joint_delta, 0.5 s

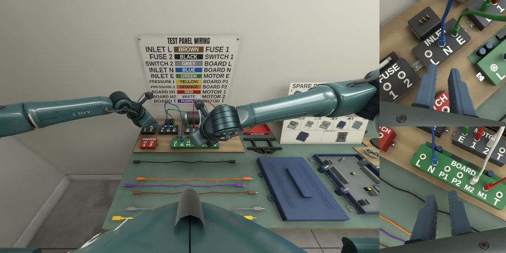R joints 100 31 -108 123 -122 62 62, 438 -25 147, 47 27 -84, 63 -77 11, 17. L joints 89 47 -102 96 -98 45 0, 563 159 106, 40 -36 -85, -77 -63 -9, 17. Torso joints 423. Base. Head 0 43. Camera 112 0 516, 73 0 -68, 0 -100 0

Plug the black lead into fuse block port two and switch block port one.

R560477487445721579255500 L571465469520525696449500 B500500500 E500500
